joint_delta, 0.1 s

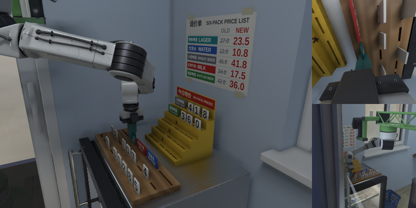R joints 29 80 -114 91 -102 66 -26, 753 142 52, 0 0 -100, -100 -6 0, 4. Torso joints 578. Base. Camera 490 -752 492, 37 88 -30, 92 -40 -1

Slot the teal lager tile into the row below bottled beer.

R503516511511514512499496 B500500500
